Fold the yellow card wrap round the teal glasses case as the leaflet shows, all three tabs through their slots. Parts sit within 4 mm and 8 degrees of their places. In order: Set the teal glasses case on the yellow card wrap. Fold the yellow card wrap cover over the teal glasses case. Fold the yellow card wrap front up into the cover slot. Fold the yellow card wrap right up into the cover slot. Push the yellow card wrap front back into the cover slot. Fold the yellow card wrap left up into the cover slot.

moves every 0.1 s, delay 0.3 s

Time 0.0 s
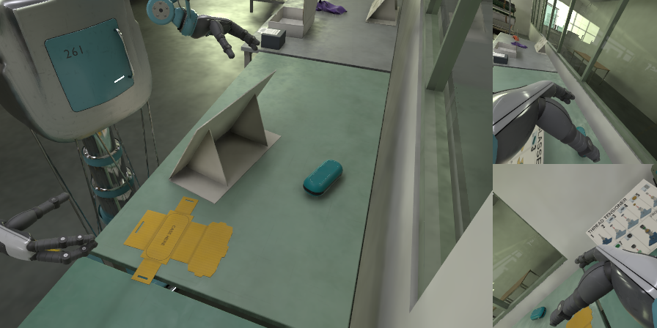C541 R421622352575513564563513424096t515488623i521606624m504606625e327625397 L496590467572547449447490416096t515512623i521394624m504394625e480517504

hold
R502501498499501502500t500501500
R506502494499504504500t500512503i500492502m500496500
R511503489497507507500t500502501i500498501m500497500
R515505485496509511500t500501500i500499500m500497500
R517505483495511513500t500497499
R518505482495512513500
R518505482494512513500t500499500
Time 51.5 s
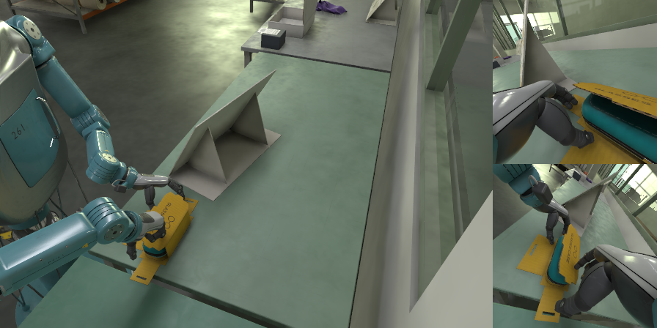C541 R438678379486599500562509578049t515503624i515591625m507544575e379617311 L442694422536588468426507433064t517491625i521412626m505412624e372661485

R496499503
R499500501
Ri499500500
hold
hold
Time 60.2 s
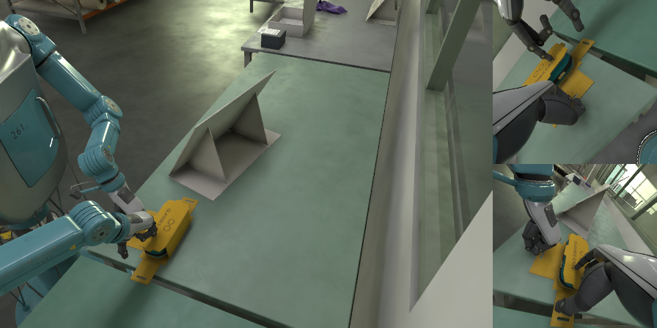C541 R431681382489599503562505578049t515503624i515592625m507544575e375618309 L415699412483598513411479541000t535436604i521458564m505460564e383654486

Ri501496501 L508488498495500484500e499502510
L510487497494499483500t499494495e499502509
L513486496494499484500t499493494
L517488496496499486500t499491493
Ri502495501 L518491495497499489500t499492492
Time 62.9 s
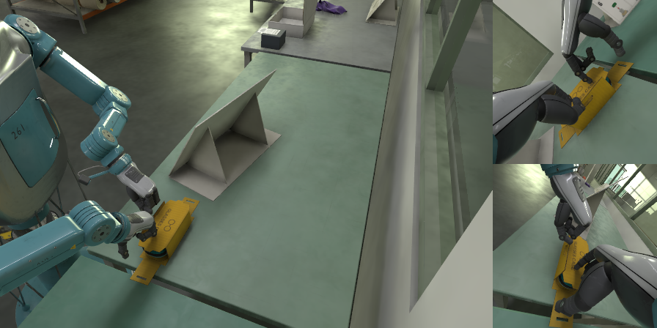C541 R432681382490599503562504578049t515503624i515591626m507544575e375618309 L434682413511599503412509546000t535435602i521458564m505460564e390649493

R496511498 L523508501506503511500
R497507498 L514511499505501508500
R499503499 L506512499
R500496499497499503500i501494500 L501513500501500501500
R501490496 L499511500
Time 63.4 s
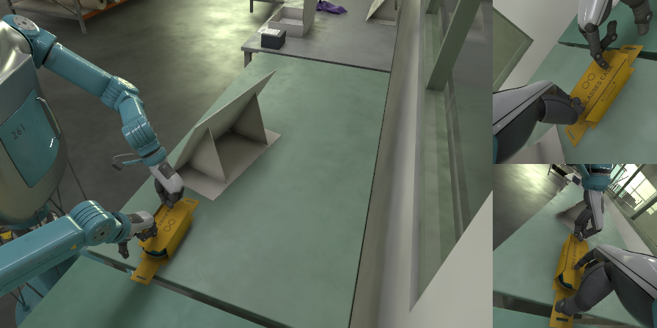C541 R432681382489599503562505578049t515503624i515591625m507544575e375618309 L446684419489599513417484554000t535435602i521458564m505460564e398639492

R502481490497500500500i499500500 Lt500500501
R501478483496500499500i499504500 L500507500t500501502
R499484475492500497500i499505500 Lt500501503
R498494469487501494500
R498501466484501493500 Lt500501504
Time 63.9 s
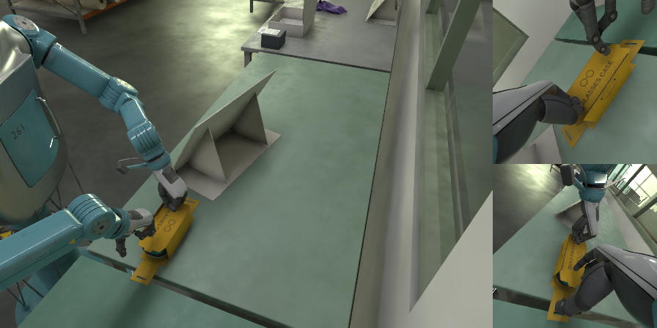C541 R432676379488599498562509578047t515503624i516586626m507544575e375616309 L446687419488598514418482554000t534434599i521458563m505460564e398639490

R498505467484501493500
R498513469488501495500
R499521473492501497500 Lt500502505
R500530478496500498500
R500535484 Lt500502505
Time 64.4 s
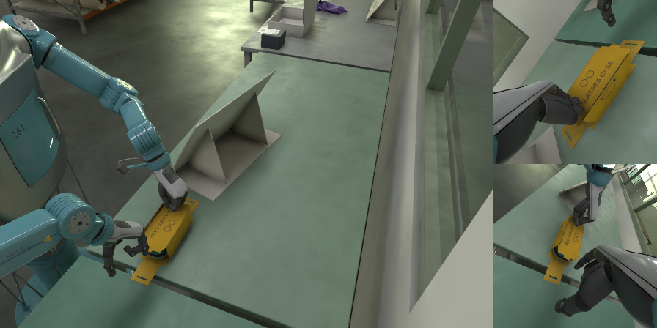C541 R431674362498597476564520574049t515503624i515590626m507544575e369610304 L446687419488598513418483554000t534434599i521458563m505460564e398639490

R500529489 Lt500502505
R500519493
R500509497 Lt501503506
R500504499
hold
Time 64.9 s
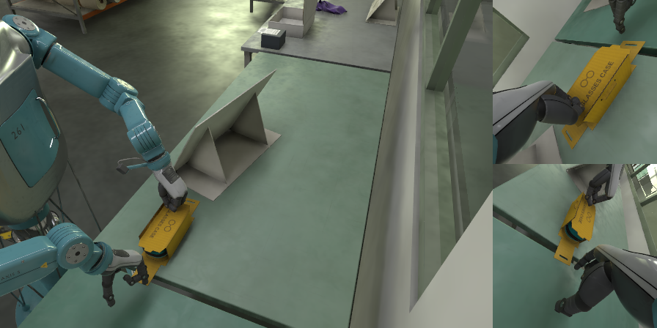C541 R431688353500596471565522573049t515503624i515590626m507544575e366612303 L446687419488598513418483554000t534434600i521458563m505460564e398639490

hold
Lt501503506
Rt504502501i500504499m500500501 Lt501504506
Rt531519500i502518496m499499515
Rt552545487i505532489m497529545 Lt501504506
Rt549568468i508539480m497582543
Rt517576455i509531480m499601512
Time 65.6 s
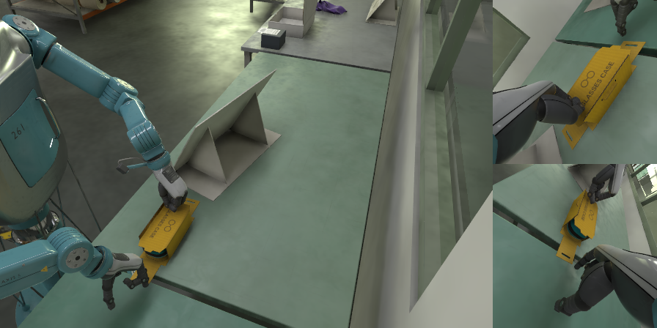C541 R430689352500596471565522573049t519504625i515593625m507543576e365613303 L447686419488598513418483554000t534434601i521458564m505460564e398639490

Rt488559461i506518485m501574484
Rt480532479m501530482 Lt501505507
Rt488511494i501497502m500506495
Rt499495506i499456519m500475515
Rt498483517i496413502m501420512
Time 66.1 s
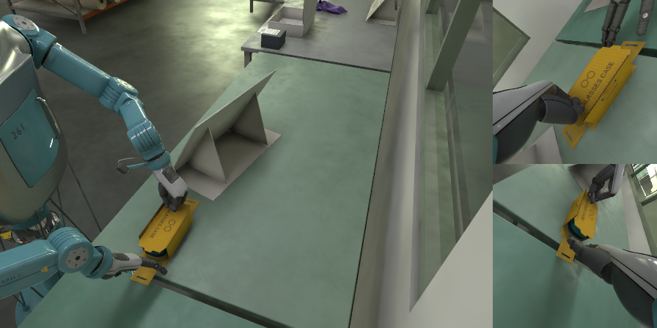C541 R430689352500596471565522573030t565597578i526640601m504645610e365613303 L447686419488598513418483554000t534434601i521458564m505460564e398639490

Rt488473522i495414460m501398471
Rt475472518i496452445m501427443
Rt479482510
Ri500500488
Rt498495502m500500493
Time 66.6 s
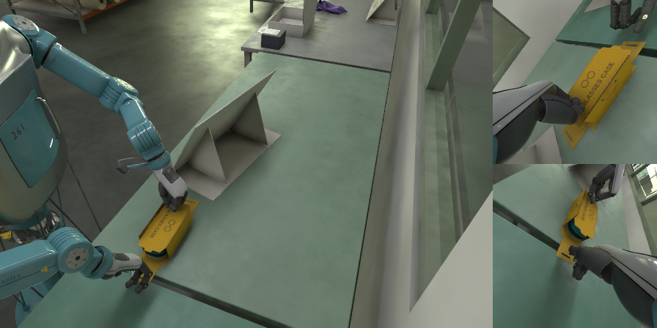C541 R430689352500596471565522573000t551581595i521544586m505549602e365613303 L447686419489599513417483554000t534434602i521458564m505460564e398639490

Rt500496501m500501495
R501504500t500498500m500502496 Lt501505506
R502509501500501500500t500499500e505501502
R502515502t499500500
R503518503
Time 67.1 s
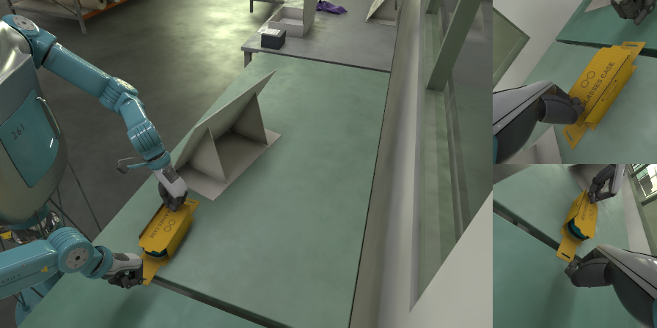C541 R430689352501596471565522573000t535566602i521542564m505539566e365613303 L447686419489599513417483554000t534434602i521458564m505460564e398639490

R502519503500500501500
R502516502
R502511503
R502505505 L498509501
R503502507
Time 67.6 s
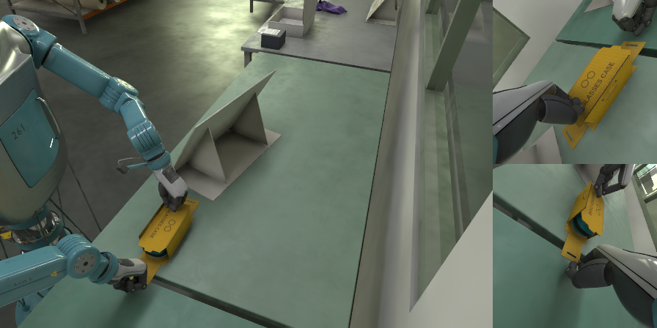C541 R431697354500596471566522572000t535566602i521542564m505541564e368616305 L447686419489598513417483554000t534434602i521458564m505460564e398639490

R503501507t499499500 L498509500
R503501505 Lt501506506
R502502504
Rt500503498
Lt502505505
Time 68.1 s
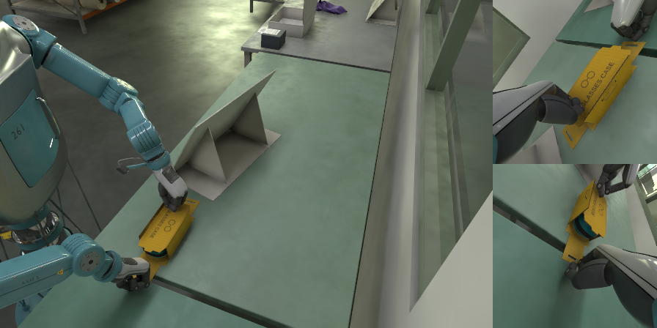C541 R432699356500596471566522572000t534563603i521542564m505541564e370618306 L447686419489598513417483554000t534434602i521458564m505460564e398639490

hold
Rt501505497
R501499502501501500500
R501495503502501499500t501506497
R502492503505500498500t501506496
R502490504509500497500t501507495
R502489506513500495500t501507494 Lt503504505
R503488508516500494500t501508493
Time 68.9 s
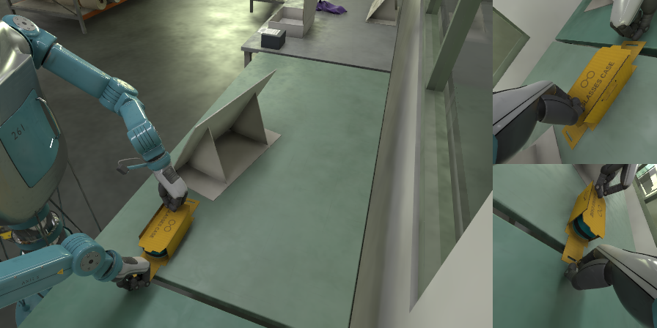C541 R432698356500596472566521572000t534563604i521542564m505541564e369618306 L447687419488598513417483554000t534435601i521458563m505460564e398639490

R504488511517500494500t501508492
R505489513516500495500t501508492
R507490516514500495500t501508492
R507493517511500496500
R507494516506501498500t500504497 Lt502504506
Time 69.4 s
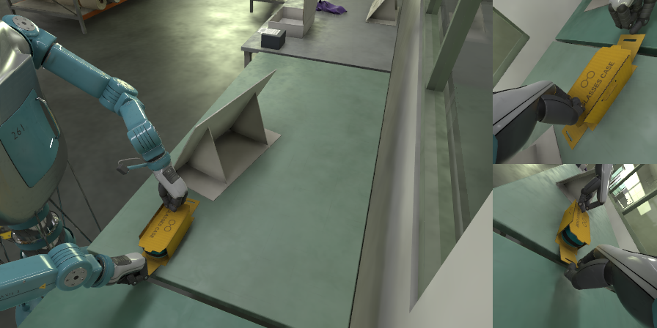C541 R433693359508599493567500575000t534564604i521542564m505541564e364613303 L447687419488598513417483554000t534435600i521458563m505460564e398639490

R507493515503500499500t499502499
R506494515t499501500
R506496513t499500501
R505499510t499499501
R504500507t499499501
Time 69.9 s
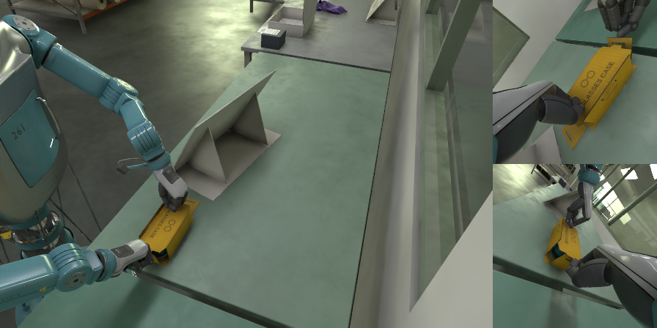C541 R436688368513599509566484573000t535569598i521542564m505541564e365614303 L447687419488598513417483554000t535435600i521458563m505460564e398639490

hold
R502501504t500502500 Lt502504506
Rt500503499
hold
Rt500504497 Lt501505507
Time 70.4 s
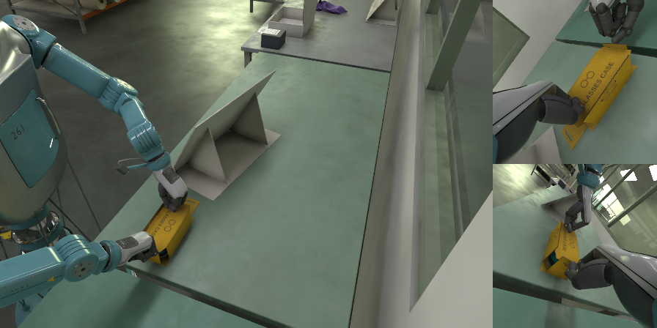C541 R438687372514599510566484573000t534564602i521542564m505541564e367616305 L447687418488598513417483554000t534434600i521458563m505460564e398639490

Rt501505496
hold
R501500499
R500499496t501506495
R499492495
R499486496
R501488501497500501500t500502498
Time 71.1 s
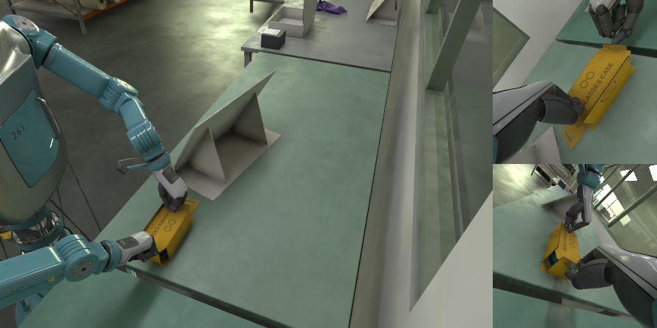C541 R438687372514599510566484573000t534564603i521542564m505541564e367616305 L447686418488598513417483554000t534434601i521458563m505460564e398639490

R503494507494500503500t499499501
R506498514490500504500
R508498520486500505500t499499501 Lt501506507
R509499521484501506500
R509501519484501506500
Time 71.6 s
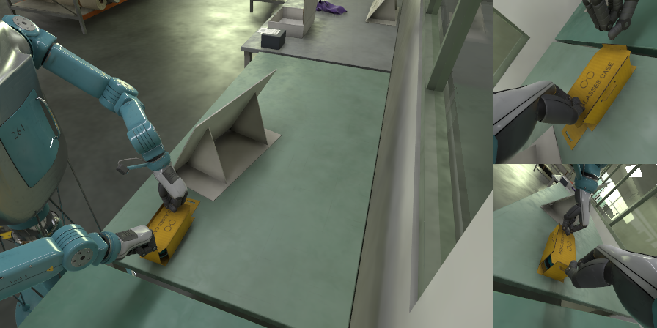C541 R438682372511599504566489574000t535566601i521542564m505541564e367614304 L447686418488598513417483554000t534434601i521458564m505460564e398639490

R506506513486500505500 L499507501
R503511508488500504500 L500507500
R501513503492500502500 L501506500
R501511501 L501505500
R502507499500499500500 L499505501
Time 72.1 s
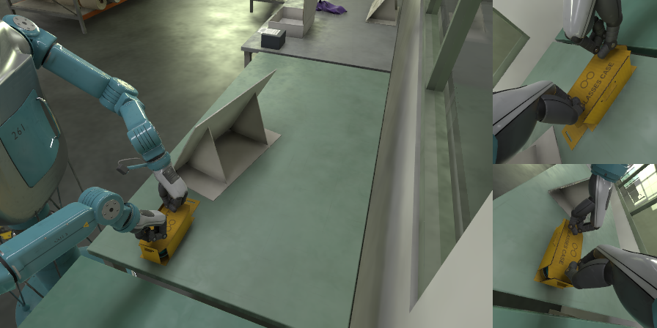C541 R441683380502598478566515573000t534565602i521542564m505541564e381621314 L447686418488598513417483554000t534435601i521458564m505460564e398639490

R503505498500497501500 L497506501
R505504498500496501500 L495507502t501504505
R508503497500494500500e503495500 L492506502
R509503496499492500500t500499502 L489506501t502505505
R511503496499491500500 L487506501
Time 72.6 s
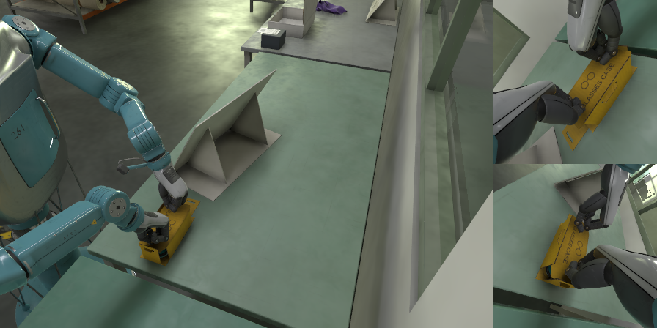C541 R442686380501597474564519574000t535566600i521542564m505541564e384623317 L447686418488598513417483554000t534435602i521458564m505460564e399639489

R511503498499491500500t499498503 L486506501
R512503498500491500500 L486506500t501505505
R511504499499490500500t499498504 L486505498
R511504500499490500500 L486505498
R510504501500491500500t499498504 L487505497
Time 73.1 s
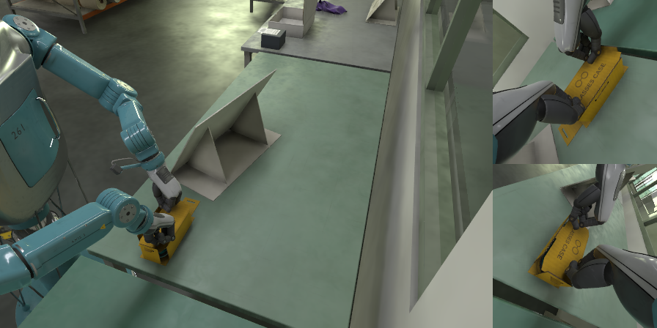C541 R446686380505597475553519583000t535566600i521542564m505541564e386621318 L442686418488598514417483554000t535434601i521458564m505460564e397641491

R510504501500492500500 L489505497
R509504501499493500500t498498504 L490505496t501506505
R507504501499495500500 L491505497
R504504500499497500500 L494505498
Rt498498504
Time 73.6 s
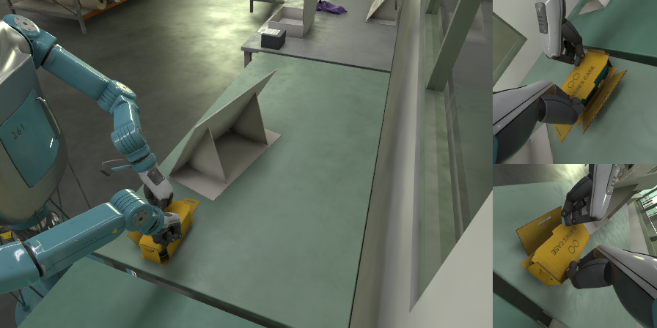C541 R451686381509597477538518591000t535566601i521542564m505541564e389621320 L437686417488598514417482553000t534434601i521458564m505460564e396642491

Lt501505505
L498505500
R501505499 Lt501504505
hold
Rt499498504
hold
R501504499
R501500499
R500495499499501500500 L498504500t502504504
R493494499499506499500t500498503 L499499501t502503504
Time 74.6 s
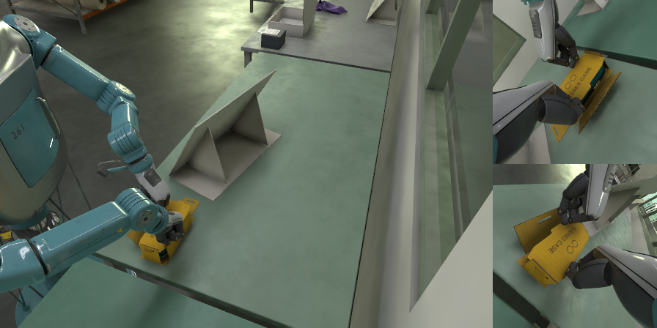C541 R453686381510597477535518592000t534565602i521542564m505541564e391621322 L435686416488598514417482554000t534435602i521458563m505460564e395643491

R484494499500512499500t500499500 L498494501
R478498498499516499500t501501499 L490491502501497501500e502497502
R477501499499516499500t501501498 L481491503501494502500t500499500
R482506500500510500500t500502498 L471496505502491502500t499497497
R489509499t500501498 L466503505502490502500
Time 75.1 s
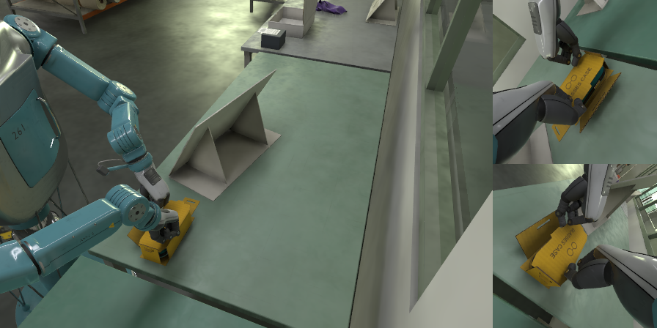C541 R449683381508597475545519587000t534563605i521542564m505541564e389620320 L434685416487598514417481553000t536437605i521458564m505460564e396643491

R495511499t500501498 L473512504501493502500
R498510500 L486518503t499499499
R499509501 L499518501t499499499
L507513498
R499507500 L514503495
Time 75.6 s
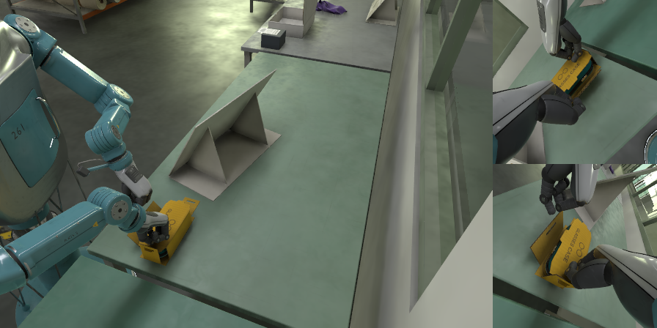C541 R442686380506596474555518581000t534566601i521542564m505541564e384621317 L421686418482597514412478541000t535435603i521458564m505460564e392647492

L517495493m500499501
L518493493m500499501
Rt501499504 L516493494m500499502
L514494495m500499502
L512494496m500498502
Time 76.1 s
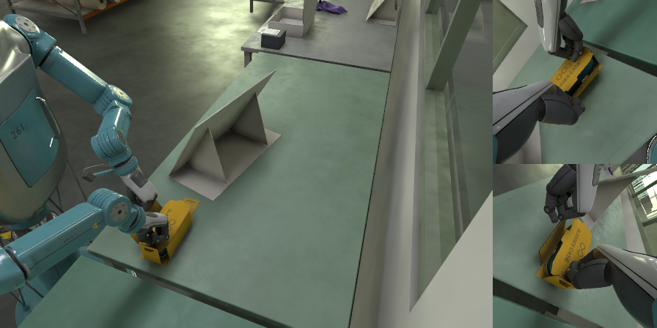C541 R442686381506597475555518581000t534566599i521542563m505541564e384622317 L425688417483598514411478541000t535435602i521458564m506461562e392647490

Rt501498505 L510495497m500499501
L509498497
Rt501497505 L506500498
Rt501497506
L502500500t499498498
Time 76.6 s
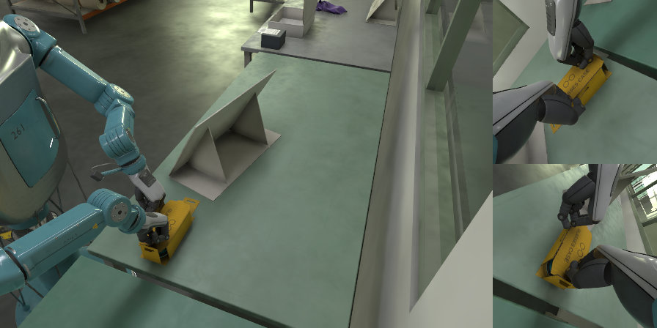C541 R442686381506597475555517582000t534567599i521542564m505541564e384622316 L431685415482597514412478542000t535436603i521458564m506459564e395643487

hold
Rt501496506 Lt499497497
Rt500496507 L501500500
L499500500
Rt501495507 L497499501t499497497
R500504500 L497494501
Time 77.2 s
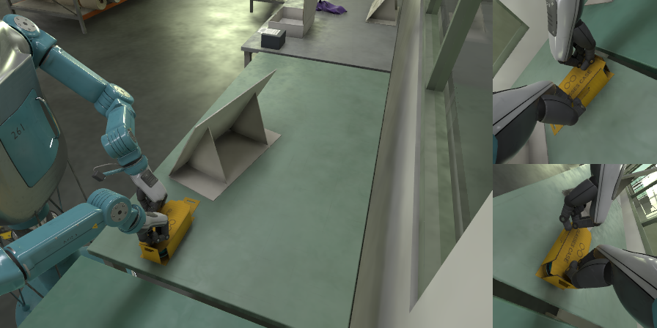C541 R442686381506597476555517582000t534567600i521542564m505541564e384621316 L432685414482597514412478542000t534436603i521458564m506459564e395643486

R501498500 L497487501t500498499
R502491501 L496487504t500500501
R502484501t500496505 L494494508
R501484503500502500500t500498502 L489500516e499503518
R500490503502505500500t499503496 L483502525
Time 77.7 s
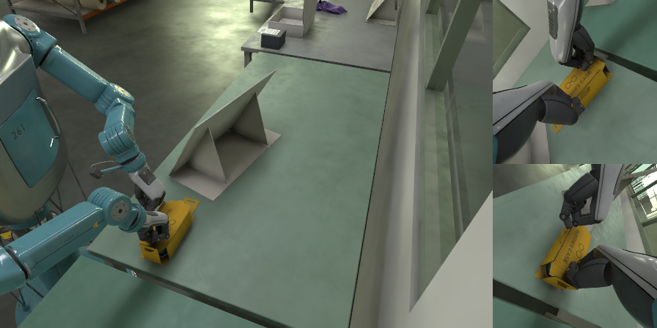C541 R442685381506597475555518582000t535565603i521542564m505541564e384621317 L431682415482597514412478542000t534434601i521458563m506459564e395643487

R499496504505510500500t499504495e498498498 L479506534502503499500
R499497506508514500500t499503495 L478512538505506498500
R499497507509516500500t500501498 L481516538507508497500
R499497507509517500500t500501499 L484517534508509496500
R499496507510517501500t500501499 L488514525506508497500
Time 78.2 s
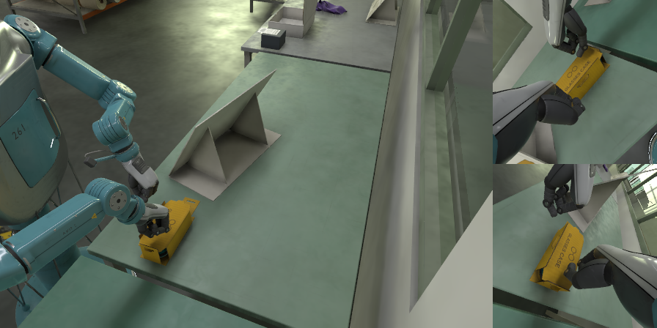C541 R442680382503597477561516578000t535564604i521542564m505541564e385620316 L424682425483597515412478543000t534435602i521458563m506459564e394645498

R498496506510517501500 L492510516504505498500
R498497506510517500500 L496506509
R499498505509517500500 L499503504501501500500
R499497504509517500500 L500501502501501500500
R499498503509517501500
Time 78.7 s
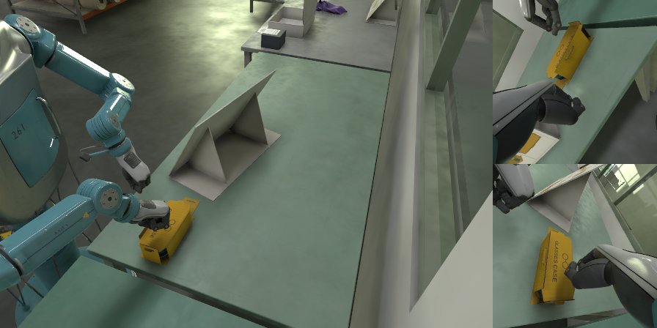C541 R442678387498600494581505558000t535565602i521542564m505541564e382622315 L417689440492596527417479552000t534435602i521458563m506459564e388647512

R499498502510516500500
R499498501510516500500
R499498500509517500500
R499498499509517501500
R499499499509517501500
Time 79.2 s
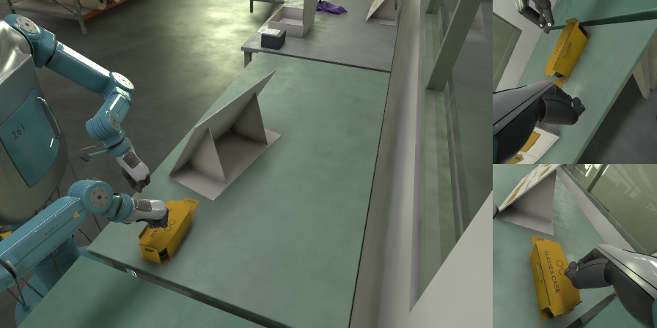C541 R441676389498599512595498531000t535565602i521542564m505541564e378625314 L417689442493596528418478552000t534435602i521458563m506459564e388647513

R499498499510517500500
R499499499510517500500e494505499
R499499499509517500500
R499499499509517501500
R499498499509517501500 L500500500
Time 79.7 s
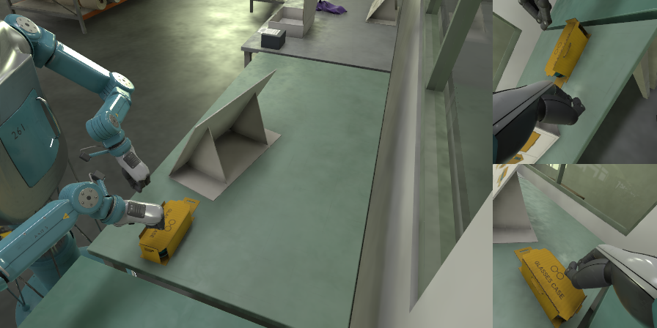C541 R441675390504596528600496500000t535565602i521542564m505541564e374629314 L417689441493596528418478552000t534435602i521458563m506459564e388647513

R499499499508514500500
R499499499506510500500
R500500500503506500500
R500500500
hold
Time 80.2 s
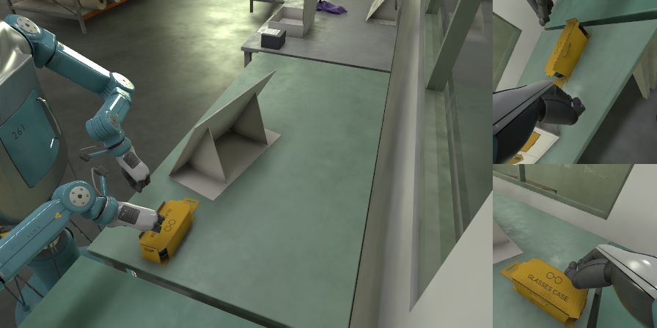C541 R441674389513590541596499471000t535565602i521542564m505541564e371632314 L417689441493596528418478552000t534435602i521458563m506459564e388647513

hold
hold
Ri500499501
Rt499492507i499494517m500498506
Rt495469521i500504546m500502529
Rt487444523i501538559m499526553
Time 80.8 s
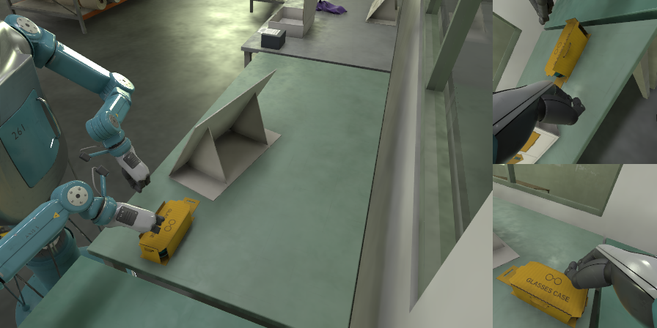C541 R440674389515589543594500466000t535565602i521542564m505541564e371633315 L417689442493596528418478552000t534435602i521458563m506459564e388647513

Rt485440513i504568542m499559551
Rt487454501i500559513m499556529
Rt491474496
Rt495489497m500518500
Ri500502499m500510499
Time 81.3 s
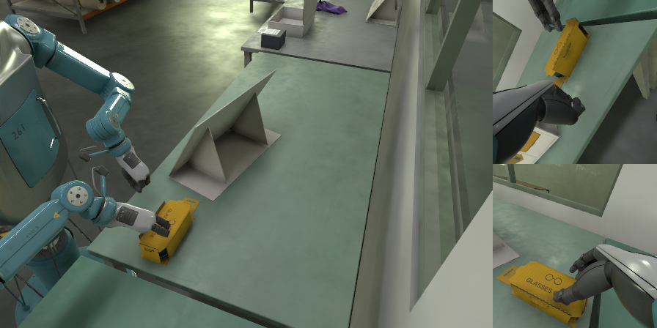C541 R441674389515589543594500466064t522505627i523588628m504579624e371633315 L417689442493596528418478552000t534435602i521458563m506459564e388647513

hold
R500502501t500501500i500499500m500500499
R501508502
R502516504
R503525505
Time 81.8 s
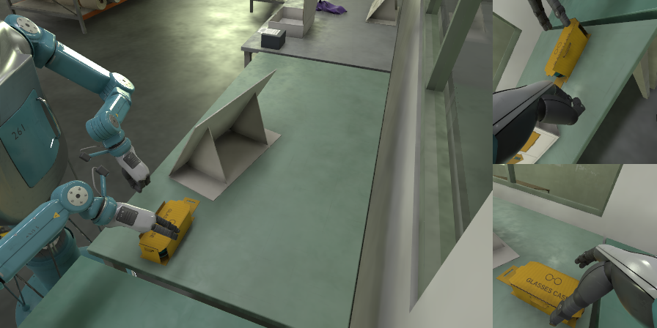C541 R441674389515589543594500466096t515488623i521605624m504606625e371633315 L417689441493596528418478552000t534435602i521458563m506459564e388647513

R504528506t499506501i500494501m500495500
R503524504m500494500
R502516503i500497501m500499500
Rt500508501i500495501m500499500
Rt500501500i500499500m500498500
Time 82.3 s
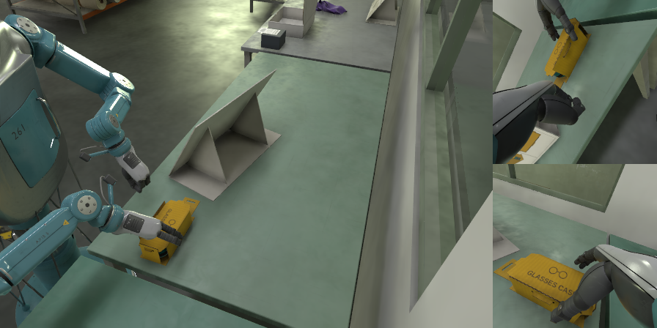C541 R442684392515589543594500466094t515492624i521601625m504602625e370638318 L417689441493596528418478552000t534435602i521458563m506459564e388647513

R500501500
Rt500503500i500498500m500496501
Rt500510500i500492500m500491500
Rt500512500i500489500m500488500
Rt500504500i500498500m500498500
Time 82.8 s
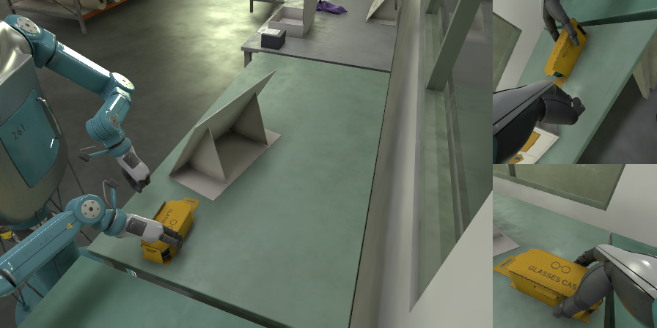C541 R442687392515589543594500466086t515497624i521598626m504598625e370640319 L417689441493596528418478552000t534435602i521458563m506459564e388647513

Rt500505501
Rt501513501i500496501m500499500
Rt501518501i500490501m500495500
Rm500494500
Rt500516500i500488501m500493500
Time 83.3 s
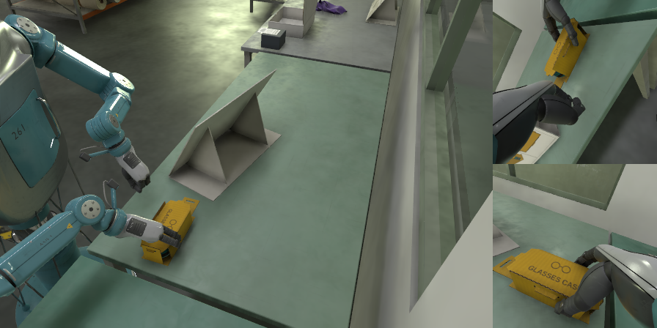C541 R442687392515589543594500466077t515502625i521593626m504594625e370640320 L417689441493596528418478552000t534435602i521458563m506459564e388647513

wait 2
R501499499500496500500
R502499499500492500500
R503499498500488500500e504485491
R504500498500485500500
R505500498501482500500
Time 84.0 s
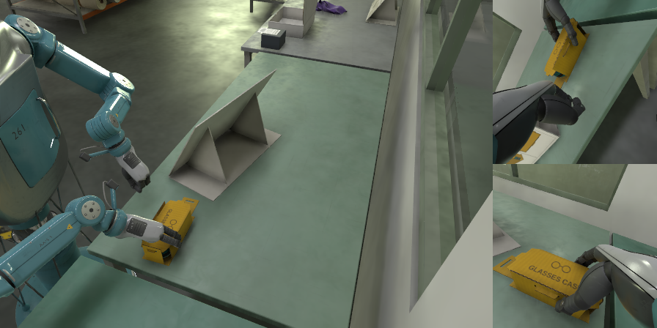C541 R443687392514589543595500469075t515504625i521593626m504594625e370640319 L417689442493596528418478552000t534435602i521458563m506459564e388647513

R504500498501481500500
R505500498500480500500
R505499499500481500500
R505499499500481500500
R505500500500481500500
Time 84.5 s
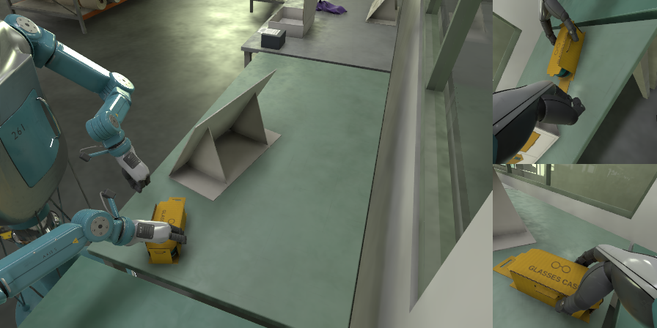C541 R444687391501589546600500498075t515504625i521593626m504594625e372632315 L417689441493596528418478552000t534435602i521458563m506459564e388647513

R505500500500480500500
R505500501500481501500
R505499501500482500500
R504499502500483500500
R503499502500486500500
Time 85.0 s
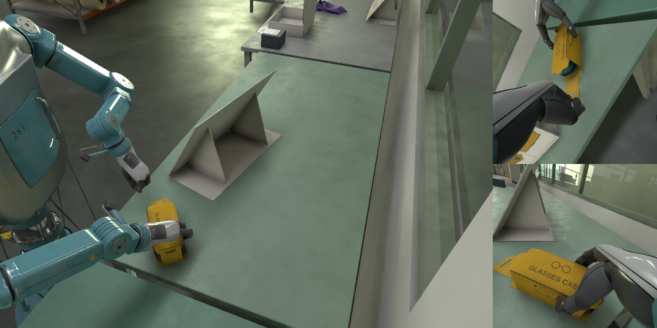C541 R446687391485589543595500533075t515504625i521593626m504594625e379624314 L417689442493596528418478552000t534435602i521458563m506459564e388647513

R502500502500489500500
R500502501t502516500
R500504500500498500500
hold
R499503500
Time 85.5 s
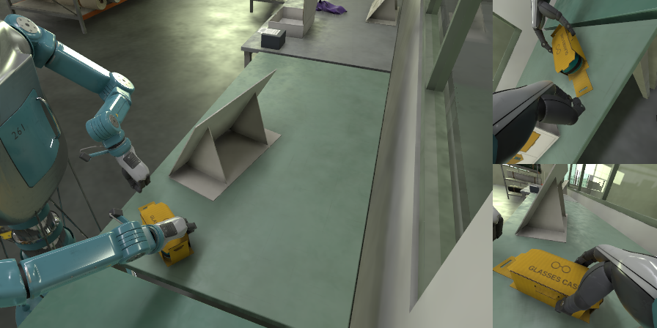C541 R447687392475589538584500555075t515504625i521593626m504594625e385623318 L417689441493596528418478552000t534435602i521458563m506459564e388647513

hold
hold
L501506499
L502512497
L503518496
L503519496500499500500
